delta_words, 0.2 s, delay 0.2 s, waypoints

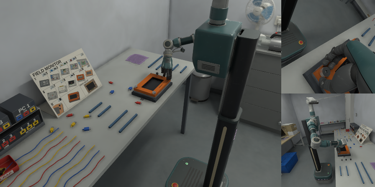R 185 845 1436, -1 100 0, -11 0 -99, 24, tips 15 27 124, 24 67 125, 6 66 125, -10 40 66, -21 39 59. Base. Camera 1715, -1 57 82, 100 2 0

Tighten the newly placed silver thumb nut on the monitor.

R left 1 near 1 tipaway 1 ccw 52 close 8t500504500i500495500m500495500r500500500l500501499 B500500500
